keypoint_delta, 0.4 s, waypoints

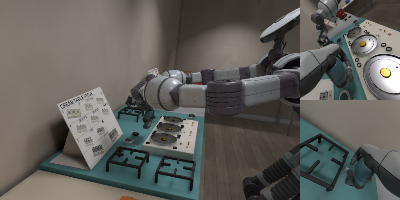R -80 498 1690, 1 100 0, -97 1 24, 11, tips 24 36 133, 26 80 135, 9 54 93. L 21 454 1199, -1 100 -1, -21 -1 -98, 0, tips 24 -43 132, 27 -69 135, 9 -54 83. Base. Camera 532, 2 24 97, 100 -8 0

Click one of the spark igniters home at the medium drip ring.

R500500499501500500501500500t500500500i500500500m500500499 L584491438507499500498499501t502492497i502510495m500499496 B500500500
